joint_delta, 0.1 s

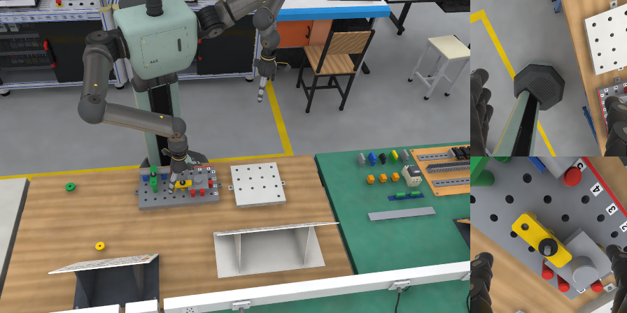R joints 91 25 -108 95 -73 -1 40, 519 -112 101, 0 0 -100, -50 87 0, 126, tips 0 -75 145, 23 102 129, 0 73 146, -23 102 129. L joints 153 58 -135 127 -83 30 -76, 405 330 353, 0 0 -100, 72 -69 0, 126, tips 0 76 145, 23 -74 147, 0 -74 147, -23 -74 147. Torso joints 787. Base. Camera 1429 -395 1379, -55 33 -77, 47 88 4

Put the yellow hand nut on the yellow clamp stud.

R532518467509520524499496t500503500i500499501m500496501r500500500 L498501500502502498502500t500500500 T502 B500500500
